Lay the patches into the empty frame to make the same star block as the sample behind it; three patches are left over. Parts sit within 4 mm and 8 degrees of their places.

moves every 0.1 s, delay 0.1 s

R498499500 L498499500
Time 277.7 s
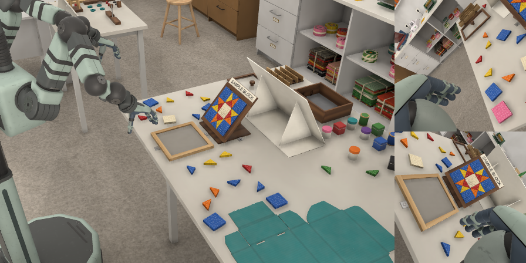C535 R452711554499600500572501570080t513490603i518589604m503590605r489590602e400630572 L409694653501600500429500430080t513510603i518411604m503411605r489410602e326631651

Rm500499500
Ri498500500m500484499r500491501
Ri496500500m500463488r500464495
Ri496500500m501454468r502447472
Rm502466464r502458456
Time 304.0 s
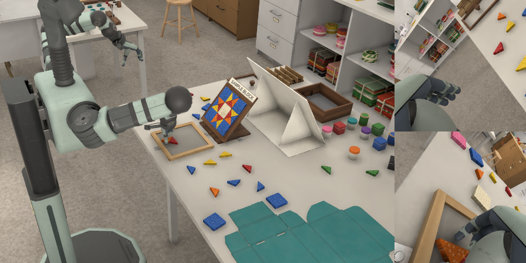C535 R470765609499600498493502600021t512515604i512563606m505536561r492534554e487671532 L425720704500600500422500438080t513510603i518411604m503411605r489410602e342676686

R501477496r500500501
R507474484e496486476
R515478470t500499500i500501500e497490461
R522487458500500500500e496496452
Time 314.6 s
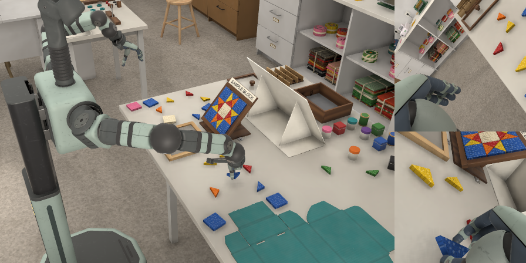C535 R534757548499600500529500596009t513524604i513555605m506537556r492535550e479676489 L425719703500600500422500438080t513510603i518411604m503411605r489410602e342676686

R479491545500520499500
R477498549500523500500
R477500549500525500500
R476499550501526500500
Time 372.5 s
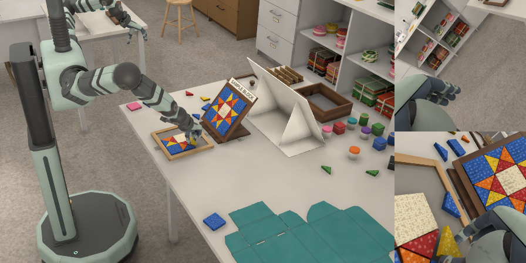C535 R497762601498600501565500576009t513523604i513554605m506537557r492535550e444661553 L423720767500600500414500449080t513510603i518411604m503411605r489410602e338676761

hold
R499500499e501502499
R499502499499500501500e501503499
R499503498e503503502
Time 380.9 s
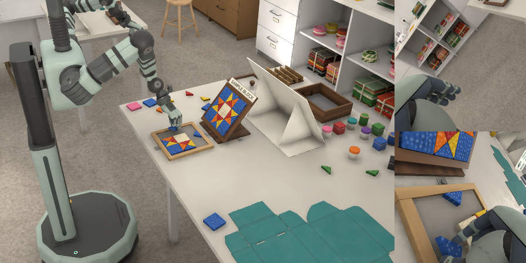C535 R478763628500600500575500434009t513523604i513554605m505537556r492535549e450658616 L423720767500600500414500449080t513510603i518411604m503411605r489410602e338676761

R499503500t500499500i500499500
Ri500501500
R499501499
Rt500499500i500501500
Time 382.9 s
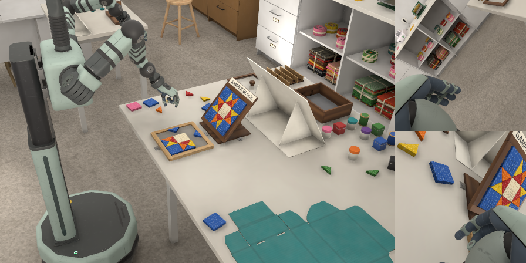C535 R472754663499600500599501488023t513515604i513564605m505536562r492534556e440653627 L423720767500600500414500449080t513510603i518411604m503411605r489410602e338676761

R489499551500473500500
R489498548501475500500e498509510
R490498543501479500500e504513507
R493499534501485500500e506514506
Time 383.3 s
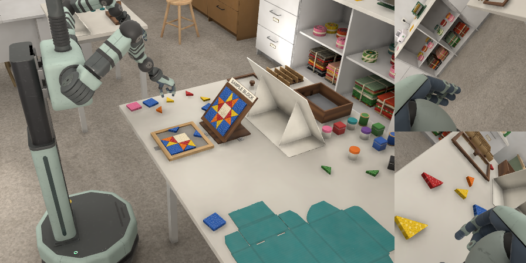C535 R467754687499600499596501529023t513515604i513564605m505536562r492534556e438657633 L423720767500600500414500449080t513510603i518411604m503411605r489410602e338676761

R495499525501490500500e506514505
R496499515501494500500e505511503
R498499506500497500500e503506501
R499499500
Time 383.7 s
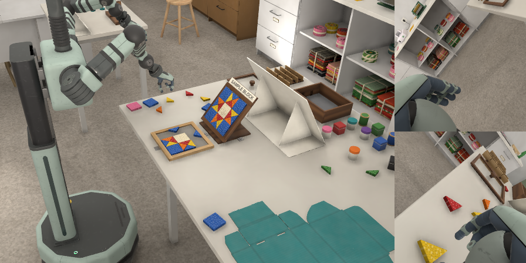C535 R466754695499600500592501539023t513515604i513564605m505536562r492534556e440660634 L423720767500600500414500449080t513510603i518411604m503411605r489410602e338676761

hold
hold
R501507499
R503516500
R504523501501499499500e508521505
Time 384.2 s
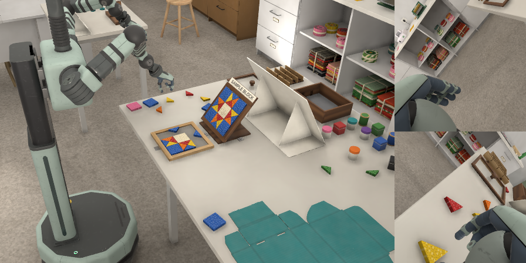C535 R466755695499600499592501539023t513515604i513564605m505536562r492534556e440661635 L423720767500600500414500449080t513510603i518411604m503411605r489410602e338676761

R503524501t500501500i500498500e512525502
R502521499t500505500i500495500e509522503
R500516499t500508500i500491500
R499509499t500510500i500492500
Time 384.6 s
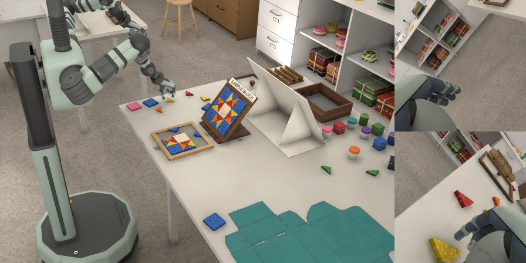C535 R468766695500600500592500540019t513517604i513561605m505536562r492534556e444671636 L423720767500600500414500449080t513510603i518411604m503411605r489410602e338676761

Rt500504500
Rt500503500i500495500
Rt500502499i500495499r500500499
Rm500500498r500500498
Rt501506499i501494499m500500497r500500497
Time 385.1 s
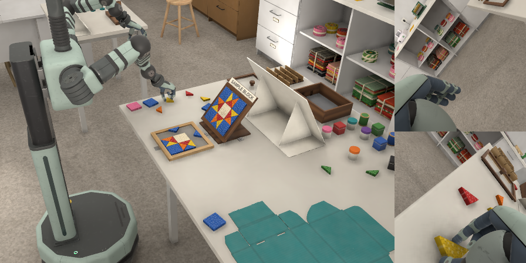C535 R467767695500600500592500540010t512522604i513554606m505536562r492534555e444672637 L423720767500600500414500449080t513510603i518411604m503411605r489410602e338676761

R499498499i501495499
R499487498m500500497r500500498
R500475496500498500500t500505499r500501498
R505470484500492500500
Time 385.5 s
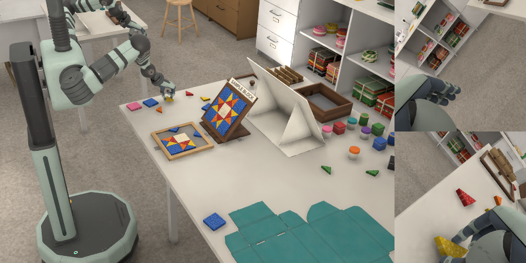C535 R467762695500600500591500541010t513523605i513554606m505537558r492534552e444668635 L423720767500600500414500449080t513510603i518411604m503411605r489410602e338676761

R511473469500487500500
R518483455500481500500
R520493448500477500500
R521498445500475500500e522498426
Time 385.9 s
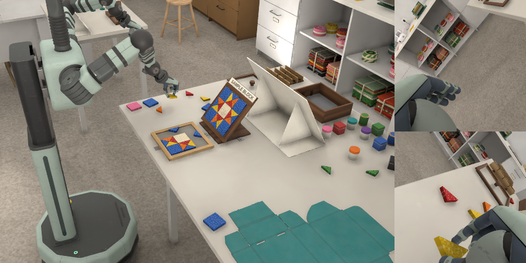C535 R474755679500600500578500563010t513523605i513554606m505537558r492535551e451658612 L423720767500600500414500449080t513510603i518411604m503411605r489410602e338676761

R520499445500473500500
R520499445500472500500
R520499446500471500500t501506499i501494499m500500499
R520500446500471500500i501494498r500500499
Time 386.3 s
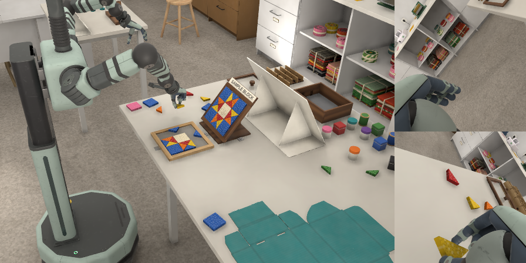C535 R481755659499600500551500586010t513523605i513554606m505537558r492535551e455660589 L423720767500600500414500449080t513510603i518411604m503411605r489410602e338676761

R521500445500472500500t501507498
R521500445500474500500m500500499
R520500447500475500500
R517503452500479500500
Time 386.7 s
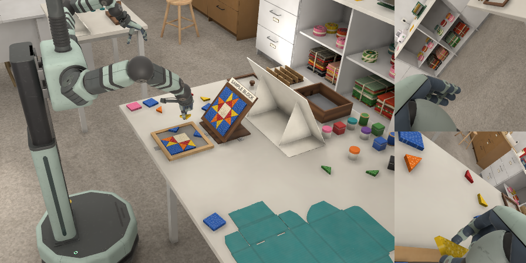C535 R490755636499600501514499599009t513524604i513554605m505537556r492535550e453663569 L423720767500600500414500449080t513510603i518411604m503411605r489410602e338676761

R514507460500484500500
R508514475499490500500
R503517491
R500512499
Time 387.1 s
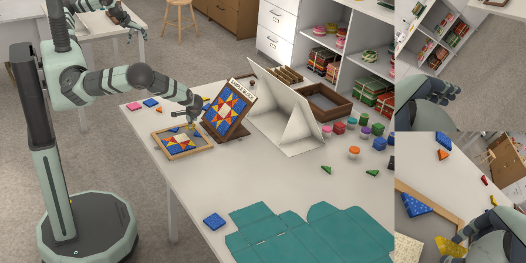C535 R495760622499600500493499600009t513524604i513554605m505537556r492535550e454668565 L423720767500600500414500449080t513510603i518411604m503411605r489410602e338676761

R499504501500500500500
hold
hold
R499499499
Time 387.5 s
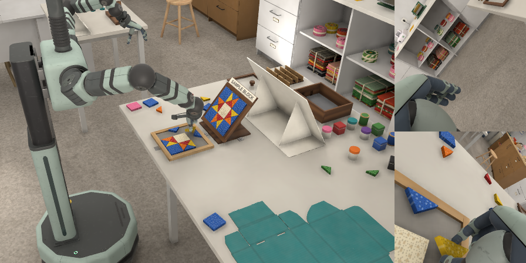C535 R495761622499600500493500600009t513524604i513554605m505537556r492535550e455669565 L423720767500600500414500449080t513510603i518411604m503411605r489410602e338676761

hold
hold
R499499500
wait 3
R500501499
R500503498501500499500e501506496
R500505498
